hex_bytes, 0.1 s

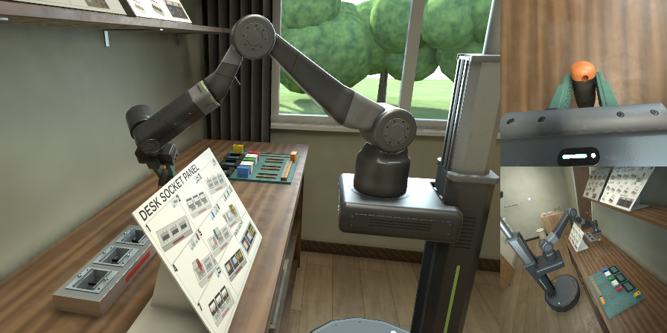R -263 393 1099, 11 84 53, 98 0 -21, 33. Base. Camera 541, 0 32 95, 100 0 0

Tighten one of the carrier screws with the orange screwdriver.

7BA8037A780D8297FDB8F800800800
